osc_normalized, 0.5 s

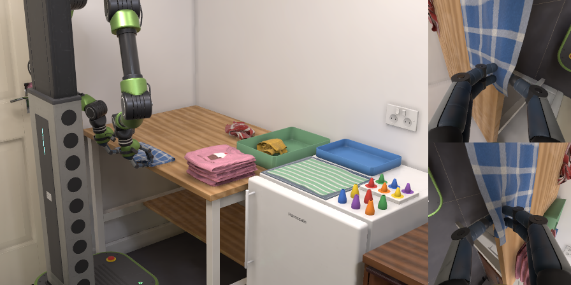R 234 -102 13, 72 0 -70, 70 0 72, 7, tips 0 -12 146, 12 12 147, -12 12 147. L 231 118 14, 72 0 -69, -69 0 -72, 8, tips 0 12 146, 12 -12 147, -12 -12 147. Base. Camera -1058 -2208 956, 58 74 -33, 78 -62 0

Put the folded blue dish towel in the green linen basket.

[-0.003, -0.001, 0.002, 0.000, 0.000, 0.000, 1.00, 0.000, 0.027, -0.002, 0.000, -0.049, 0.000, 0.000, -0.042, -0.002, 0.000, 0.000, 0.000, 0.000, 0.000, 0.000, 1.00, 0.000, -0.032, -0.001, 0.000, 0.043, -0.002, 0.000, 0.040, -0.001, 0.000, 0.000, 0.000]
